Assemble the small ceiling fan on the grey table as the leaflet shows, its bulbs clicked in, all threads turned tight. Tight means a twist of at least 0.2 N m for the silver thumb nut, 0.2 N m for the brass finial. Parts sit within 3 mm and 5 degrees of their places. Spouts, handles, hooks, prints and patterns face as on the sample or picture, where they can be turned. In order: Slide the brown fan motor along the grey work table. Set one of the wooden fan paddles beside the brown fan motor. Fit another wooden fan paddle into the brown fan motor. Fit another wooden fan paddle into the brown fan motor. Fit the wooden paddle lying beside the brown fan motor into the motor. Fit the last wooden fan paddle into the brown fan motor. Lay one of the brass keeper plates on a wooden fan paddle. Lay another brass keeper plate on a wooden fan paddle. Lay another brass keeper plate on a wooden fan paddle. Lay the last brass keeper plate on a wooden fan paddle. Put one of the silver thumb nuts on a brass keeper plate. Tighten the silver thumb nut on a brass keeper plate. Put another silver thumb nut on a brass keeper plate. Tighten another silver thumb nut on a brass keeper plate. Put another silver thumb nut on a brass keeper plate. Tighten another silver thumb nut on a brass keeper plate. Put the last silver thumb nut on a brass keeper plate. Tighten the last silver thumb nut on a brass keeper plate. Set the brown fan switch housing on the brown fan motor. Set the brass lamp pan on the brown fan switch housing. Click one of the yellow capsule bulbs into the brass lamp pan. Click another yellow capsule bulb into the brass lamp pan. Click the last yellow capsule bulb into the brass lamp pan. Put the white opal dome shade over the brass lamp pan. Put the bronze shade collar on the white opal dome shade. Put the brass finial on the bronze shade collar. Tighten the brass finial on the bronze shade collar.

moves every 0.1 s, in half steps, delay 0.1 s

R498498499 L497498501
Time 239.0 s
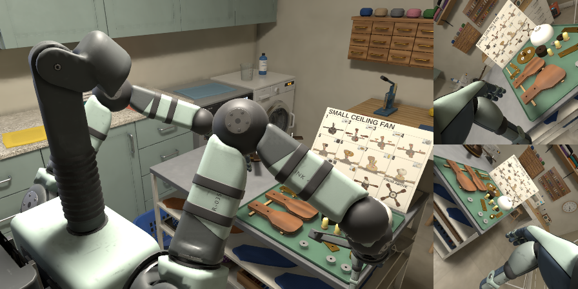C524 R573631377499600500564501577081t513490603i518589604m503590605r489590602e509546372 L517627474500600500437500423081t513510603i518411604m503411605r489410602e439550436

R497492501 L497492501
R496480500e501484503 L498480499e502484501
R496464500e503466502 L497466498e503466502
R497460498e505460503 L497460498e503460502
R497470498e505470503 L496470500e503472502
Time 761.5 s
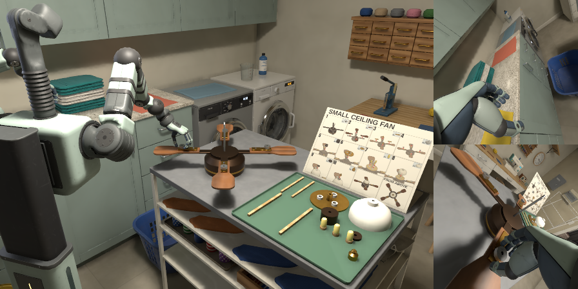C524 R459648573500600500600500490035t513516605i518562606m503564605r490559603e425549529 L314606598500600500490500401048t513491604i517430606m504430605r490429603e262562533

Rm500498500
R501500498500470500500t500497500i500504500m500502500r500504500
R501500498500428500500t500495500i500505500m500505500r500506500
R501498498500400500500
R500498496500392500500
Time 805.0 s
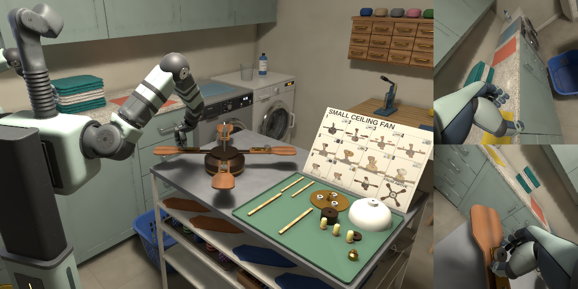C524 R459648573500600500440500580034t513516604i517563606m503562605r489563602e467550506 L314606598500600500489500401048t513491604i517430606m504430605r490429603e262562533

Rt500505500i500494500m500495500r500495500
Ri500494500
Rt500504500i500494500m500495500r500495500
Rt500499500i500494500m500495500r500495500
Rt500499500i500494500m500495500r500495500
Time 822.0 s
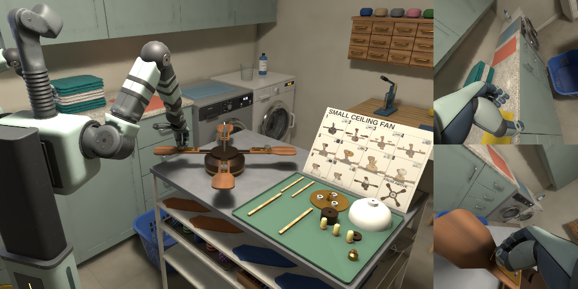C524 R457648574500600500514500599001t521538599i518549603m503553605r489549602e452541509 L314607598500600500490500401048t513491604i517430606m504430605r490429603e262562533

Rt488484504i500504500r500502500
Rt490485503i500503500m500503500r500502500
Rt487481502i500505500m500505499r500505500
Rt486477502i500508501m500507499r500509500
Rt486474502m500505499r500511500
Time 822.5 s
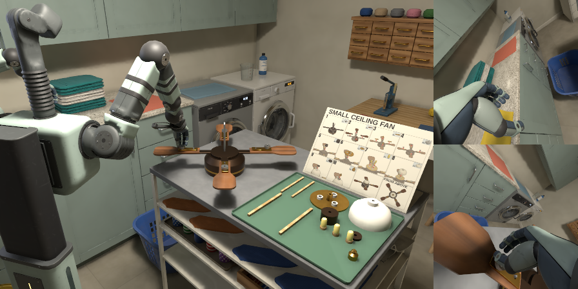C524 R457648574500600501514499599014t519531601i518555604m503559606r489552602e452541509 L314606598500600500490500401048t513491604i517430606m504430605r490429603e262562533

Rt486475502
Rt487480500m501500500
Rt489486499i500501500
R508504495500484500500t490493499
R509504494498444499500t491495499
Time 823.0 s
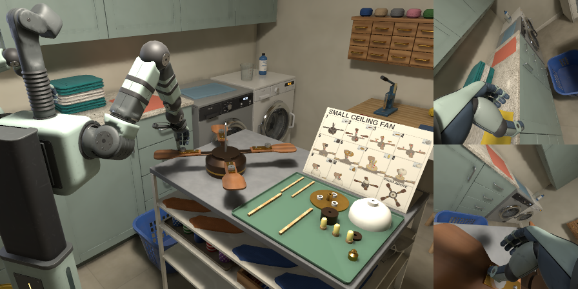C524 R458648574500600500514500599041t512508604i518561605m504562605r489562602e452541509 L314606598500600500489500401048t513491604i517430606m504430605r490429603e262562533

R511504490498408499500t491498499
R515504491501390498500t489501499
R520504494501404498500t492499499i500498500m500498500r500497500
R524506499502446497500t490502500i500496500m500495500r500495500
R524506503502480497500t486503500r500495500
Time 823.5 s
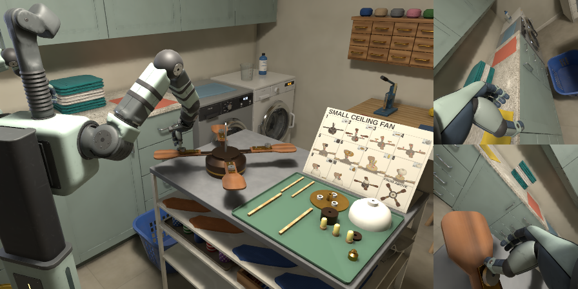C524 R456647572499600499444500583033t528515604i518561605m504561605r489561602e464548507 L313606597500600500490500401048t513491604i517430606m504430605r490429603e262562533

Rt484503501i500496500m500495500r500495500
Ri500496500m500495500r500495500
Rt482502501m500495500r500495500
Rt482502501i500496500m500495500r500495500
Rt482502501i500496500m500495500r500494500
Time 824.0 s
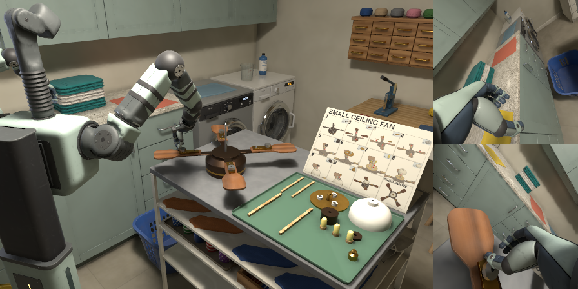C524 R457647572500600499441500581022t531520603i518555605m504553605r489553602e464549508 L314606598500600500489500401048t513491604i517430606m504430605r490429603e262562533

Rt482503501m500495500r500494500
Rt482504501i500496500m500495500r501494500
Ri500496500m500495500r501494500
Rt482505501i500496500m500495500r500495500
Rt482506501i500496500m500495500
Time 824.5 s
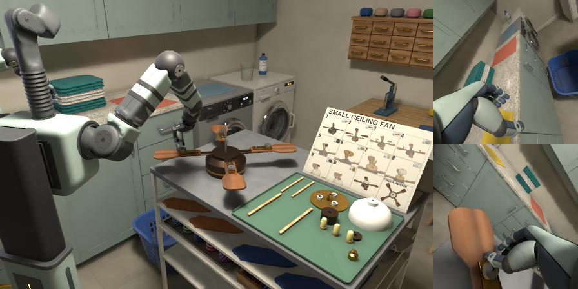C524 R457647572500600499441501581014t531521604i518549605m504546605r490544603e464549508 L314606597500600500489500401048t513491604i517430606m504430605r490429603e262562533

Rt482506501i500496500
Rt484504501i500496500
Rt491502501i500495500
Rt497503501
Rt499505500
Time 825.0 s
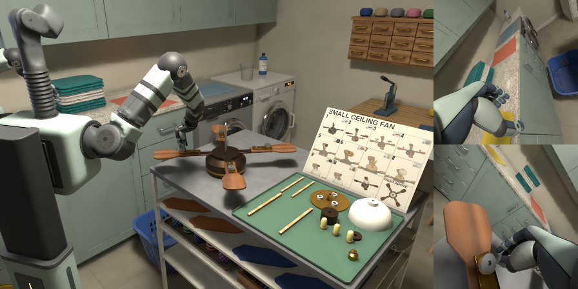C524 R459649574500600500441500580001t513530605i518543606m504542605r489542602e465549508 L315606599500600500489500401048t513491604i517430606m504430605r490429603e262562533

R496496495t500506500
Rt500504499i499498500m500499500
Rt501507497i499496498m500498499
Rt501510496i499494497m500497498
Rt501506498i500497499m500499499
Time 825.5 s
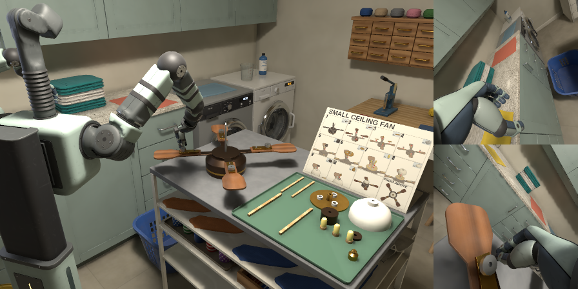C524 R459648573500600500440500580000t512534604i518541605m504541605r489542602e465549508 L314606598500600500489500401048t513491604i517430606m504430605r490429603e262562533

R499494497t501505499i500499500
R499486497
R499478497
R501474498t501504498
R501476498
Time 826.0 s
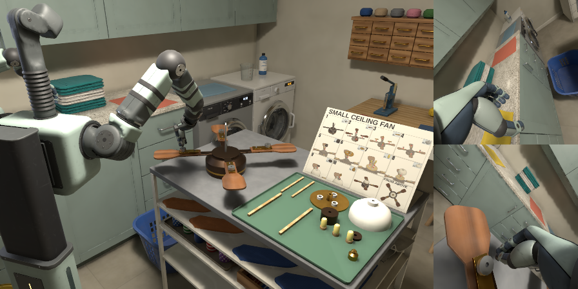C524 R459645573500600500440500580000t512534604i518542605m504541605r489542602e464548507 L314606598500600500489500401048t513491604i517430606m504430605r490429603e262562533

Ri500498499
Rt500503499
hold
hold
Rt501502500i499500500m500501501r500501500
Rt501494501i500508502m499509502r500509501
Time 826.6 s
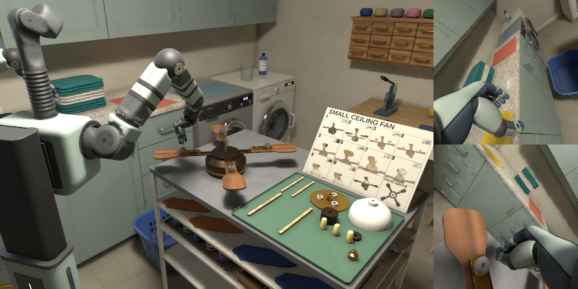C524 R459643573501600500440500580000t512534604i518542605m504541605r489542602e463546505 L314606598500600500489500401048t513491604i517430606m504430605r490429603e262562533

R499498497t501483501i501519501m500518501r499519501
Rt500479500i500522500m500519500r500522500
Ri500518499m500518499
Rr501509499
Rt500496500
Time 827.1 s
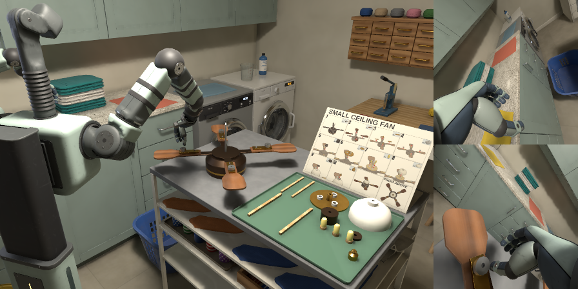C524 R459643573500600500440500580037t512515605i518564606m503563605r489565603e463546505 L314606598500600500489500401048t513491604i517430606m504430605r490429603e262562533

hold
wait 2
R499496497
R499484497
R499474497
R499470497
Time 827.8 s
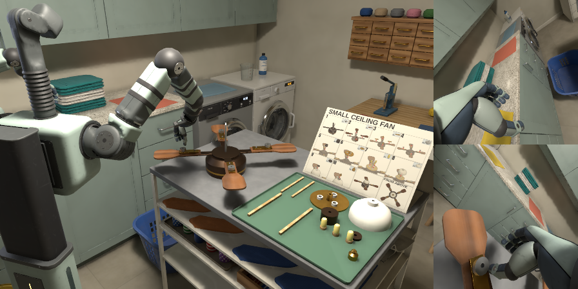C524 R459642573500600500440500580042t512512605i518567606m503567605r489567602e463546505 L314606598500600500489500401048t513491604i517430606m504430605r490429603e262562533

R501474498
R501486498
hold
hold
R503512483
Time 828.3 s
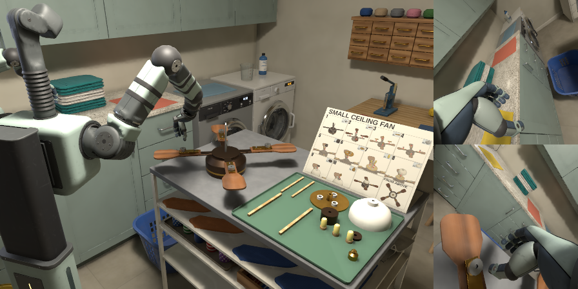C524 R459637573501600500440500580042t512512605i518567606m503567605r489567602e462544502 L314606598500600500489500401048t513491604i517430606m504430605r490429603e262562533

R506526468
R507534462
R509534468
R506532480
R503526492
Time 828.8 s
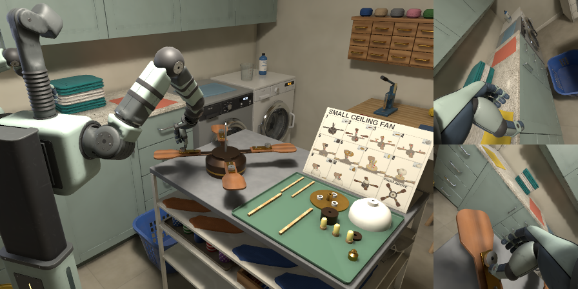C524 R460643567500600500440500580042t512512605i518567606m503567605r489567602e464545501 L314606598500600500489500401048t513491604i517430606m504430605r490429603e262562533

R500516496
hold
hold
hold
hold
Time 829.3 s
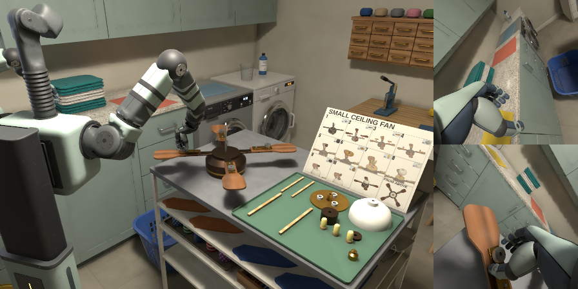C524 R461647566500600500440500580042t512512605i518567606m503567605r489567602e465547503 L314606598500600500489500401048t513491604i517430606m504430605r490429603e262562533

hold
R498500499500486500500t500505500i499496500m500497500r500496500
R498500499500472500500i499498500m500499500r500494500
R499500497500478500500t501509499i500495499m500498500r500494500
Rt500502500m500498500r500498500
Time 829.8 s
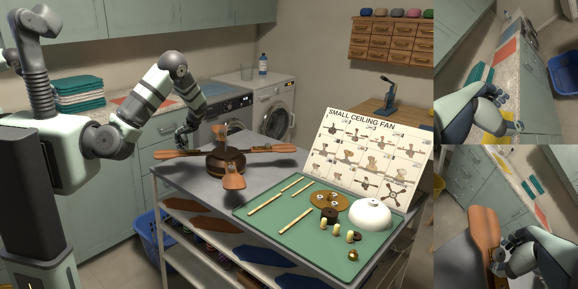C524 R460647566500600500431500573037t512516605i517564606m503565605r490563602e466548504 L314606598500600500489500401048t513491604i517430606m504430605r490429603e262562533

Rt500504500i500494500m500495500r500497500
Rt500503500m500495500r500494500
Rt500504500i500496500m500495500
Rt500504500i500494500m500495500r500494500
Rt500499500i500494500m500495500r500494500
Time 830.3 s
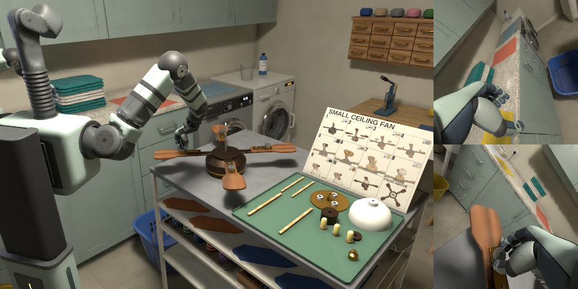C524 R461647566500600500430500572026t513521605i518558605m503559605r490556602e466548504 L314606598500600500489500401048t513491604i517430606m504430605r490429603e262562533

Ri500495500m500495500r500494500
Ri500500499m500495500r500494500
Rm500495500r500494500
Rm500495500r500494500
Rt500505499i500497500m500499499r500500499
